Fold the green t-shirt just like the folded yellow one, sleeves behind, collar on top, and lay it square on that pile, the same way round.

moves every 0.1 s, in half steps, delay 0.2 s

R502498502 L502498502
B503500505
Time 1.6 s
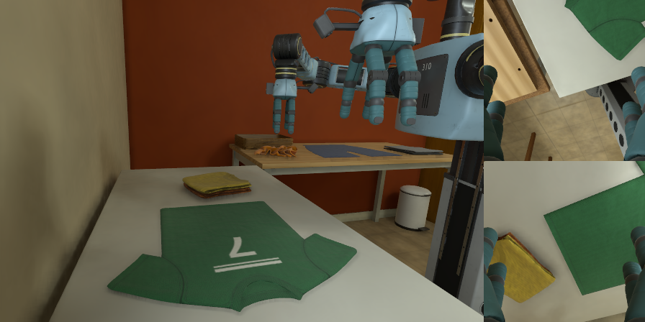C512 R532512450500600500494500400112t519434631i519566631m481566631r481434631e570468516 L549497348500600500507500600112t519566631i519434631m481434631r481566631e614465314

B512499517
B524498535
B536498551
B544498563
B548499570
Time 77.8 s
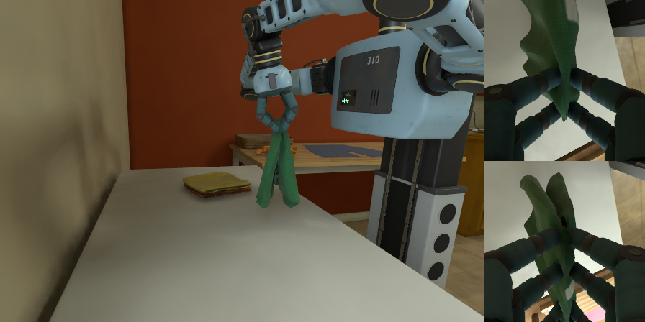C512 R527508440523595480597475496001t519491628i519509629m481510630r481493629e513481523 L526508412525595517597476496001t517509629i519492629m481492629r481509629e551456336

R500498532502468494500 L532496535502468494500e500488506
R502498532502468494500m500463472 L532498535502470494500e500486506
R503498530502470494500i500465474 L530498535502470494500
R503498528502470496500 L532498535502470494500
R505498526502472496500 L532498533502472494500
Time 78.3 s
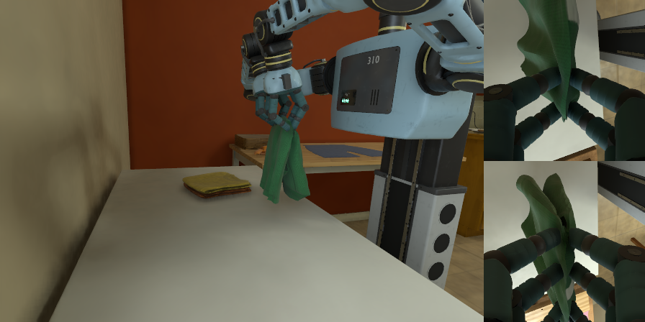C512 R527508447531594487594471518001t519491628i519509629m481510630r481493628e516481526 L532508420524594522594472517001t517509629i519492629m481492629r481509629e551453338

R505498524502472496500 L531498531502474496500
R505498522502474496500 L529498529502476496500
R505498520502476496500 L527498529504476496500
R505498520502478496500 L525500527504478496500
R507500518502480496500 L525500525502478496500
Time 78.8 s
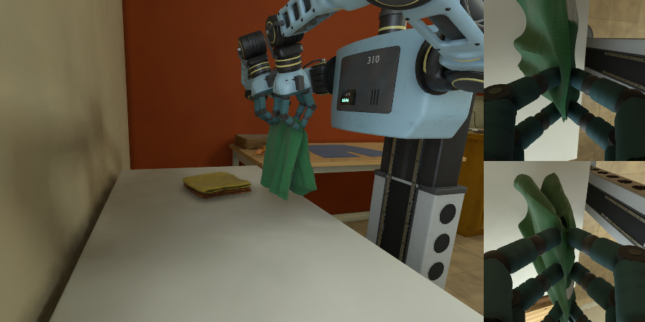C512 R528508453537593495587468536001t519491628i519509629m481510630r481493628e517481527 L539507427523593528588468536001t517509629i519492629m481492629r481509629e551451339

R507500516502480498500 L523500521502480496500
R507500514502482498500 L521498519502482498500
L515498513
hold
hold
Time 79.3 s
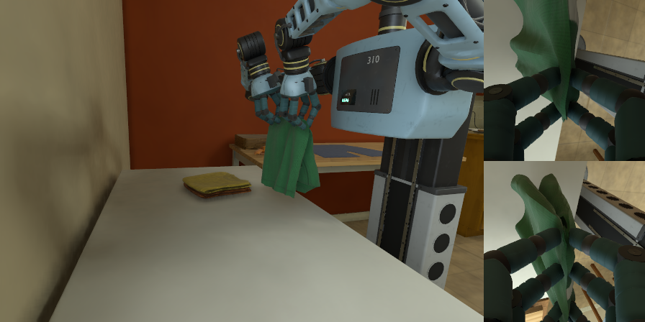C512 R528508456539592500582466546001t519491628i519509629m481510630r481493628e517482528 L542507432521593532582466545001t517509629i519492629m481492629r481509629e551450340

L504500498
hold
hold
hold
hold
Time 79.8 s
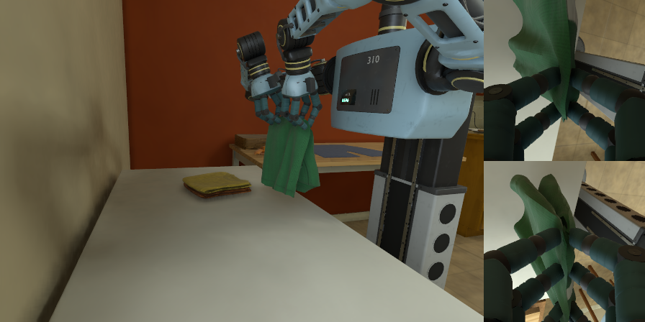C512 R528508456539592500582465546001t519491628i519509629m481510630r481493628e517482527 L542507432520592532582466546001t517509629i519492629m481492629r481509629e551450340

R504498496 L502500496
hold
hold
L504498496
L504498498
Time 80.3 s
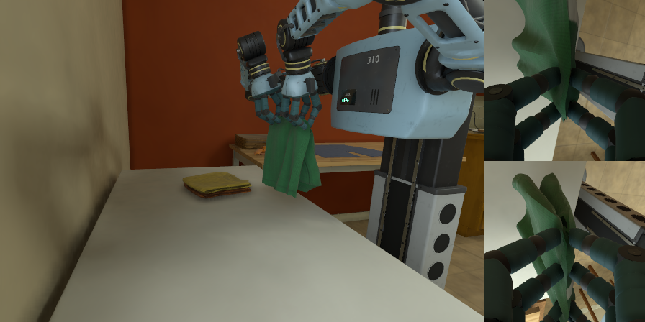C512 R529508456539592500582465546001t519491628i519509629m481510630r481493628e516482527 L542508431521592532582466546001t517509629i519492629m481492629r481509629e551450340

hold
hold
hold
hold
hold
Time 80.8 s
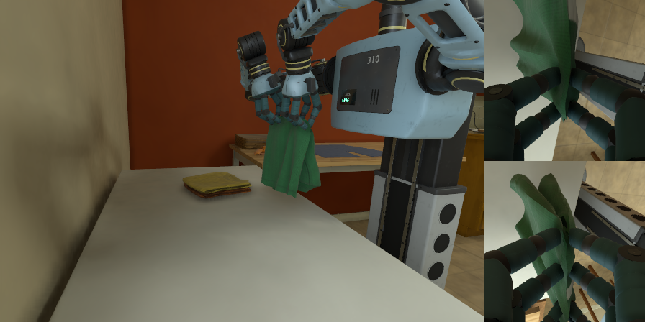C512 R529508456539592500582466546001t519491628i519509629m481510630r481493628e516482527 L542507431521592532582466546001t517509629i519492629m481492629r481509629e551450340

hold
hold
hold
hold
B500496501
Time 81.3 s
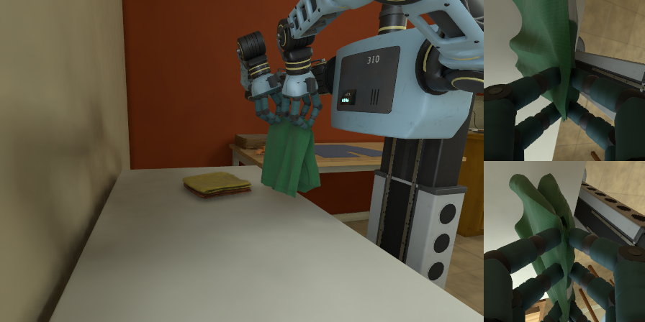C512 R529508456539592500582466546001t519491628i519509629m481510630r481493628e516482527 L542507431521592532582466546001t517509629i519492629m481492629r481509629e551450340

B500489502
B500478505
B499468507
B499459509
B499451510
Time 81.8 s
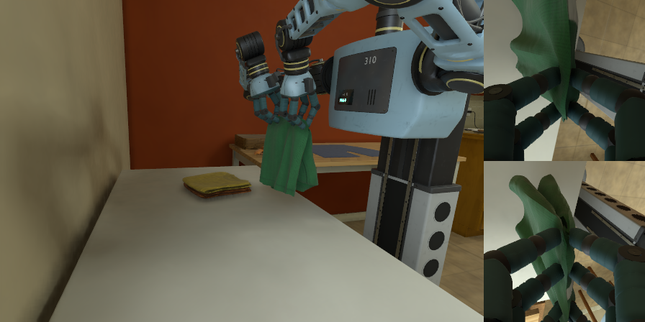C512 R526507461539592501581465547001t519491628i519509629m481510630r481493628e513482533 L541507437520592533582466546001t517509629i519492629m481492629r481509629e550450347

R502500504 B499445511
B499440512
B499437513
B499435514
B499435514
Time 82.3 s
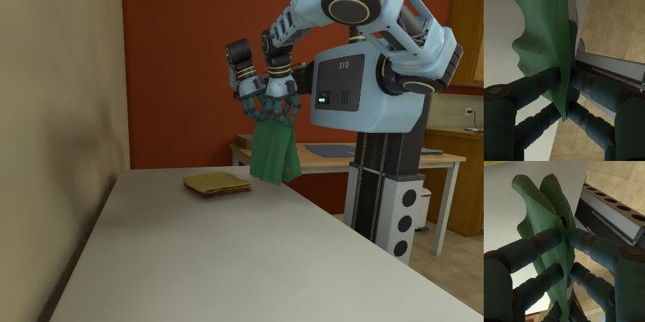C512 R517508486539592502579466550001t519491628i519509629m481510630r481493628e501482556 L532507462519592533580466550001t517509629i519492629m481492629r481509629e545450371

B499437513
B499440513
B499445512
B499452510
B499460508
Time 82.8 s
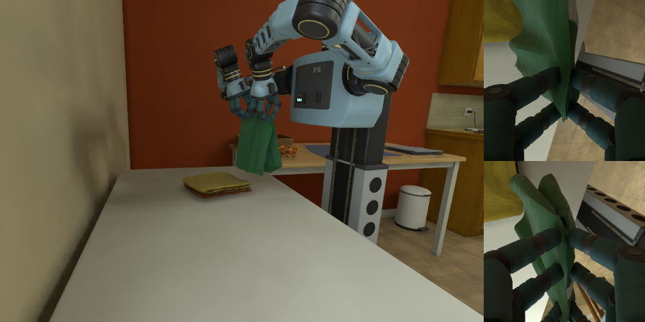C512 R505508512539592504577466554001t519491628i519509629m481510630r481493628e486482581 L521508489517592534577466554001t517509629i519492629m481492629r481509629e539450399

B499469506
B499478505
B500489503
hold
hold
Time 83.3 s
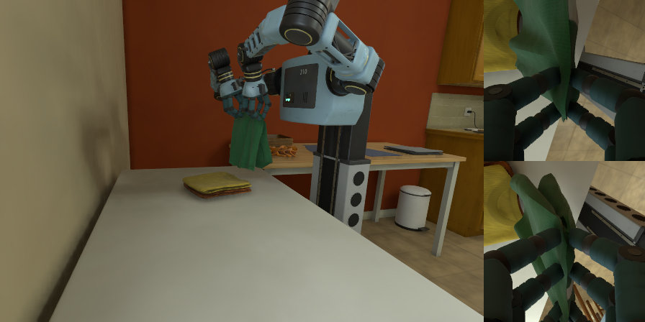C512 R499508524538592505576466556001t519491628i519509629m481510630r481493628e478482592 L516508501517593534576466555001t517509629i519492629m481492629r481509629e536450411

hold
hold
hold
hold
hold
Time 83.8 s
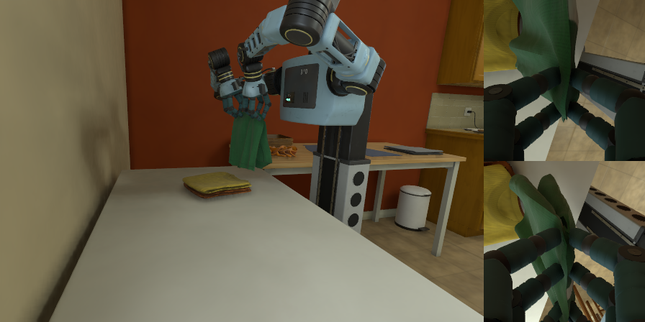C512 R499508523538592505576466556001t519491628i519509629m481510630r481493628e479482593 L516507501516592534576466555001t517509629i519492629m481492629r481509629e536450411

hold
hold
hold
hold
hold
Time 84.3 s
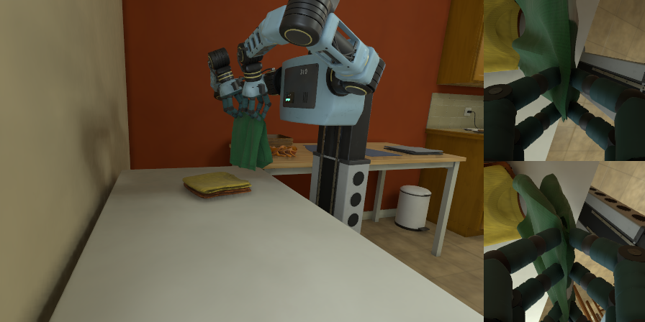C512 R499508523538592505576465556001t519491628i519509629m481510630r481493628e479482593 L516507501516592534576466555001t517509629i519492629m481492629r481509629e536450411

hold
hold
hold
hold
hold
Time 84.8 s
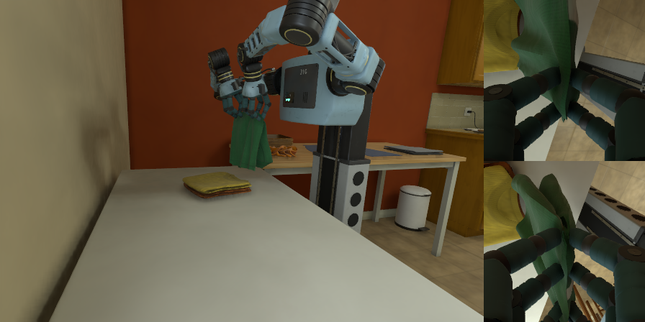C512 R499508523538592505576465556001t519491628i519509629m481510630r481493628e479482593 L516507501516592534576466555001t517509629i519492629m481492629r481509629e536450411

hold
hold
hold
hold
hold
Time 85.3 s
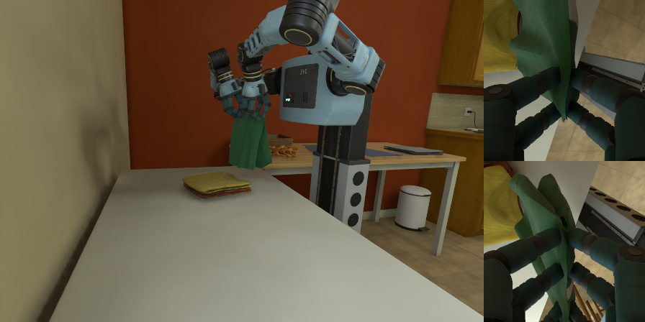C512 R499508523538592505576465556001t519491628i519509629m481510630r481493628e479482593 L516507501516592534576466555001t517509629i519492629m481492629r481509629e536450411

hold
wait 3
R504504502502498500500 L504504502500498500500
R504510504502498502500 L504510504500498498500
R504516504504498500500 L506516506
R504518504 L504520506502498496500
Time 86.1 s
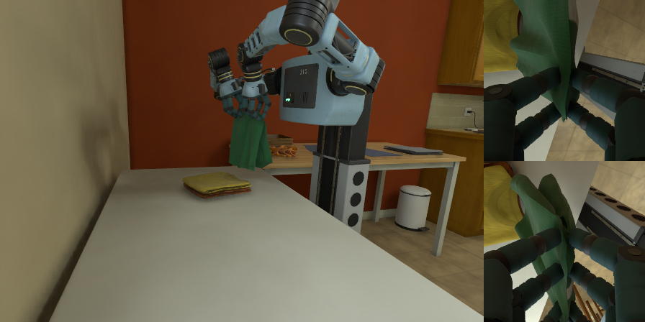C512 R499508524538592506575465556001t519491628i519509629m481510630r481493628e479482593 L516508501516592534576466555001t517509629i519492629m481492629r481509629e535450411

R504520504502498498500 L504522504
R502522504502498498500 L502524502
R502526504 L502526500502500498500
R500528502504500496500 L500528500504500496500
R498528498504500496500 L498528498506500494500
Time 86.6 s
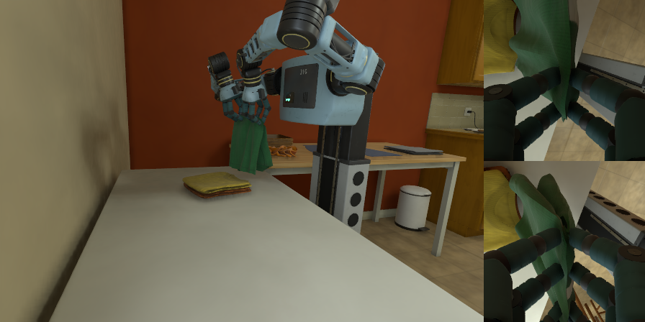C512 R500512525539592508574463556001t519491628i519509629m481510630r481493628e479484594 L516512502518592535575464556001t517509629i519492629m481492629r481509629e534452412

R494528494506500494500 L494528496
R490522490 L490522490504500496500
R483514487504500496500 L485514485504498496500
R479506483e489498482 L479506481
R475504477e485486477 L475504477
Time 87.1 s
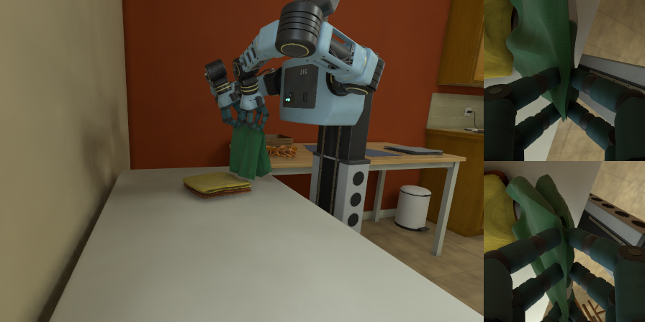C512 R498518524543590510573459554001t519491628i519509629m481510630r481493628e479486592 L514518501522590538573459554001t517509629i519492629m481492629r481509629e533457411

R473504475502500498500e485486479 L473504477502500498500
R473504477e485486475 L473504477
R473504477e487490479 L473504477
R473504477e487490477 L473504477500500498500
R473504477500498500500e487492473 L473504477
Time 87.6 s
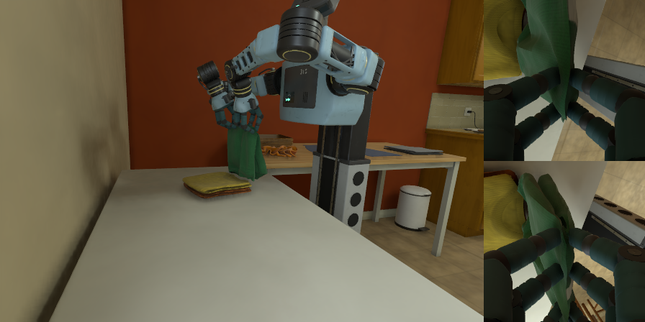C512 R492519519545589512572457554001t519491628i519509629m481510630r481493628e476484587 L508519497524589539572457554001t517509629i519492629m481492629r481509629e533460409

R475506479502500498500 L475508477502500498500
R477512481 L477512479
R477516481e491500476 L477516479
R477518481e491496476 L479518481
R477518481500498500500e491492478 L479520481500498498500
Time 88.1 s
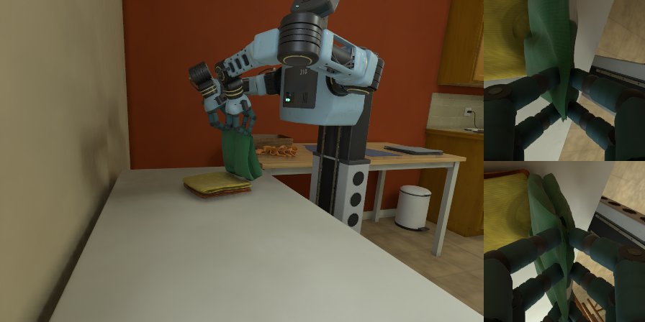C512 R486521515546588512572455553001t519492628i519509629m481510630r481493628e474484583 L503521493525588540572455553001t517509629i519492629m481492629r481509629e533463408

R479520483 L479520483
R481520483 L479520483
R481518485500500500500 L481518483
R481518485 L481518483500500502500
R483516485 L483516485
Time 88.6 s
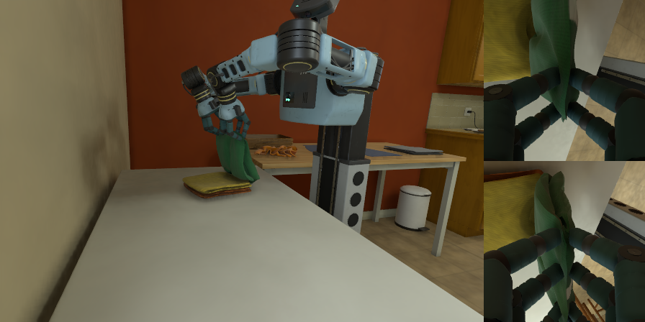C512 R481525511546588513571455553001t519492627i519509629m481510630r481493628e472483578 L498525489526588541571454554001t517509629i519492629m481492629r481509629e533466408

R485516485 L483516485
R485516487 L485516487
R485516489 L485516487
R487514489 L487516489
R488514491 L489514488e496504504
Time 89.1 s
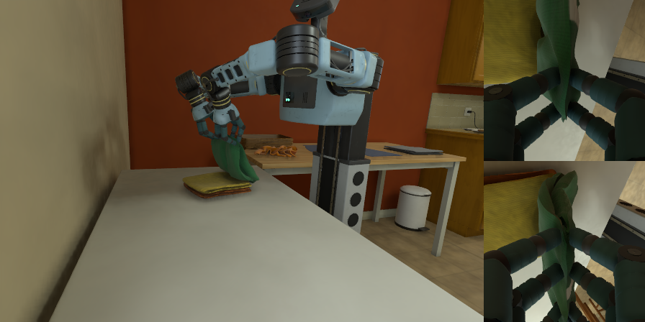C512 R477529508546588513571454553001t519492627i519509629m481510630r481493628e472485575 L494529486525588541571455553001t517509629i519492629m481492629r481509629e532468409

R490512490 L490512490e496504504
R492510492 L492510492e496504504
R496506494 Le496504504
L500502498
hold
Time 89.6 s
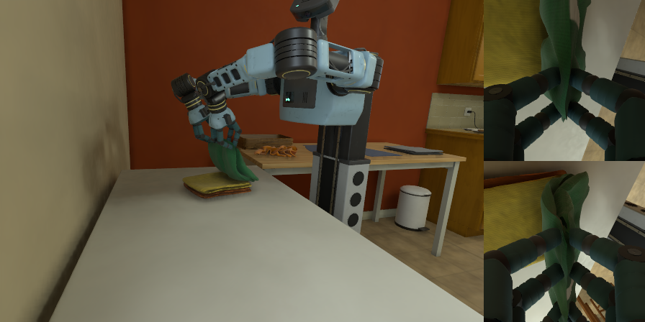C512 R475532506546588513571454553001t519492627i519509629m481510630r481493628e471485573 L491532484525588541571455553001t517509629i519492629m481492629r481509629e532469409

L502498498500500500500
hold
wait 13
R498504498 L498504498
R492508496 L492508494
R488514493 L488514491500500498500
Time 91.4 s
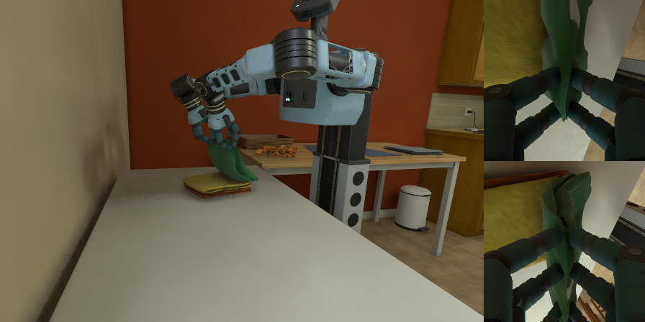C512 R474532506546588513571455553001t519492627i519509629m481510630r481493628e471486572 L491532484525588541572455553001t517509629i519492629m481492629r481509629e532469409

R485516489 L485516489
R485518487 L485518487
R483520485 L485520485
R483522485 L483522485
R481524485 L481524485
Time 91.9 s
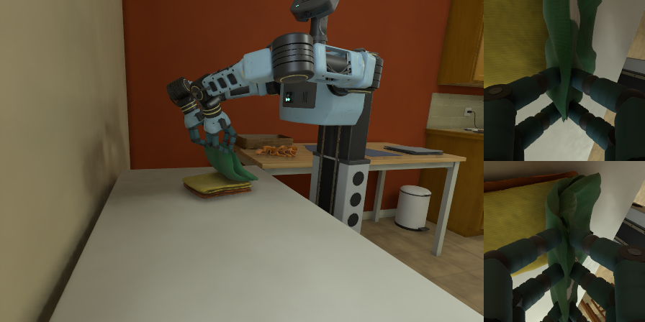C512 R471536504547588513571454553001t519492627i519509629m481510630r481493628e471487569 L488536481526588541571454553001t517509629i519492629m481492629r481509629e531472410

R481526485 L481526483
R479526483 L479526483
R479528483 L479528483
R479530483 L479530483
R481530485 L481530483
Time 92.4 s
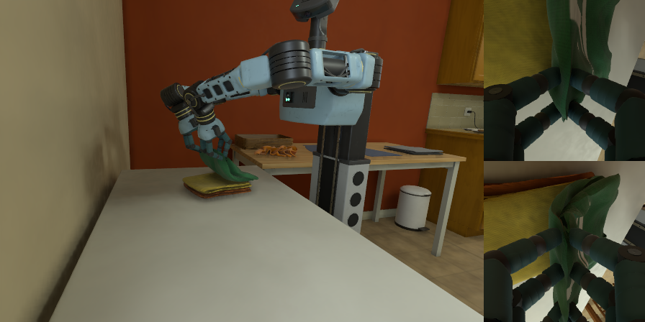C512 R466542500547588513571454553001t519492627i519509629m481510630r481493628e471489564 L483542478526587541571454553001t517509629i519492629m481492629r481509629e530475412

R481532483 L481532483
R481532485 L481532483
R481532485 L481532483
R481532485 L481532485
R483532485 L483532485e491514518
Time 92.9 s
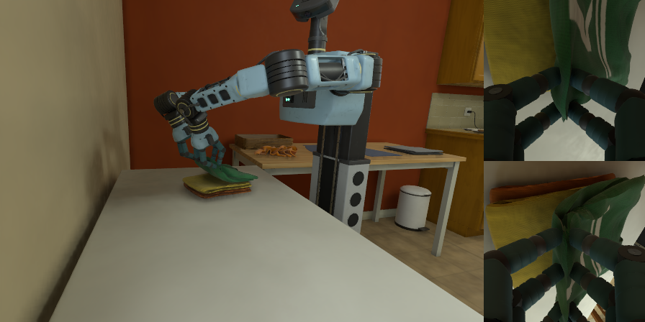C512 R462548497547588513571454553001t519492627i519509629m481510630r481493628e471491558 L478548474526587541571454553001t517509629i519492629m481492629r481509629e528480415

R483530485 L483530485
R483530487 L483530485
R483528487 L485528487
R485526489 L485526487
R487522489 L487524489
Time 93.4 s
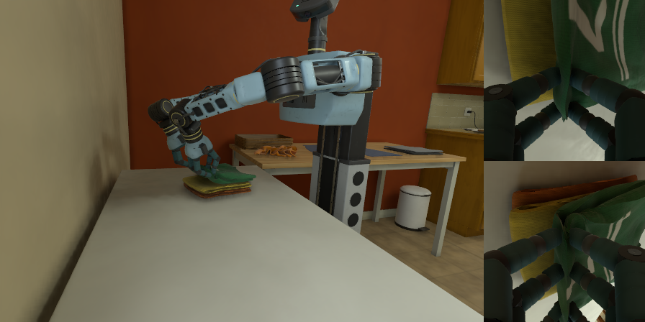C512 R457555494547587513571454553001t519492627i519509629m481510630r481493628e472493551 L474555471526587541571454553001t517509629i519492629m481492629r481509629e527483418

R490520490 L487520489
R490518490 L487518489
R490516492500500502500 L490514490
R494510494 L494510494
hold
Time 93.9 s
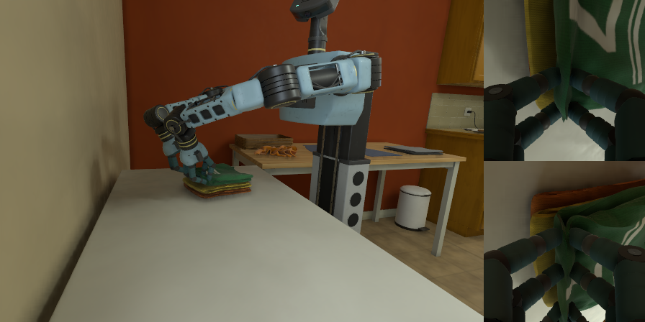C512 R455559492547588513571454553001t519492628i519509629m481510630r481493628e473495546 L471559469526587541571454553001t517509629i519492629m481492629r481509629e525486422

L502500500500500502500
hold
hold
hold
hold
